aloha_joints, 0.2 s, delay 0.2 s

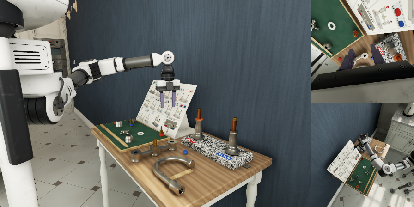R joints -33 104 83 91 75 97 75, 759 -129 179, 0 0 -100, 71 -71 0, 45. Torso joints 536. Base. Camera -14 -577 372, 81 55 -20, 56 -83 -1
[-0.582, 1.823, 1.443, 1.592, 1.315, 1.685, 1.312, 0.41, 0.536, 0.000, 0.000, 0.000]

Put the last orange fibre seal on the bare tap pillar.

[-0.820, 1.776, 1.440, 1.700, 1.347, 1.673, 1.450, 0.41, 0.536, 0.000, 0.000, 0.000]
